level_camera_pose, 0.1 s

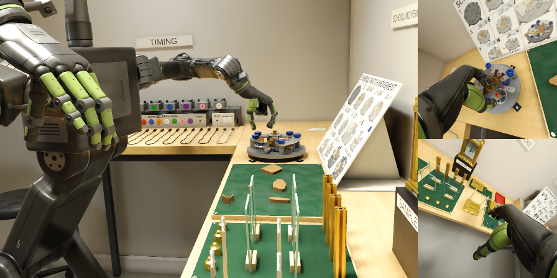R -178 90 472, 0 100 0, 93 0 -36, 96, tips 15 -12 123, 21 106 124, 4 106 125, -13 107 122, -28 104 102. L 164 242 1278, 2 100 0, -97 2 -26, 40, tips 15 -19 124, 24 -74 125, 6 -74 125, -10 -41 66, -21 -39 59. Base. Camera 344, -1 21 98, 100 5 0
R455522368500600500593500464096t500500500i500500500m500500500r500500500l500500500 L541560569502600500403502474040t500500500i500500500m500500500r500500500l500500500 B500500500

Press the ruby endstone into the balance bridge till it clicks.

L545550572501600500403501477040
